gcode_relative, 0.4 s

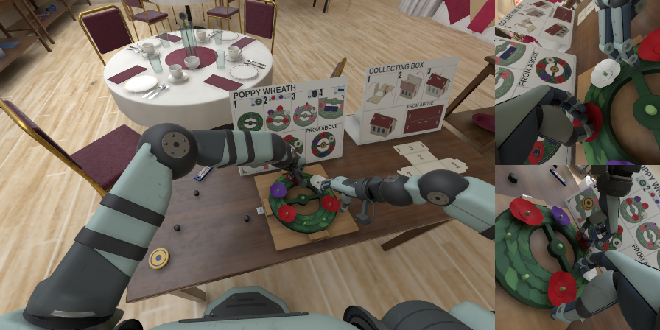R 407 -285 57, -1 1 -100, 85 52 0, 67, tips 12 0 105, 20 79 105, 5 79 105, -8 34 55. L 516 -189 47, 0 -1 -100, -68 73 -1, 20, tips 13 -24 104, 20 -58 105, 5 -56 105, -8 -35 51. Base. Camera 129 -7 604, 62 -3 -79, -5 -100 0

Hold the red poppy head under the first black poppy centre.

T1 G91 G1 X0.0 Y0.0 Z0.0 A0.0 B0.0 C0.0 S67.5
T2 G91 G1 X0.6 Y-0.4 Z10.7 A0.0 B0.0 C0.0 S25.2
T2 M100 (thumb) -0.8 -3.5 -0.4
T2 M100 (index) -0.1 2.8 0.3
T2 M100 (middle) 0.0 1.9 0.1
T2 M100 (ring) 0.1 0.3 2.3
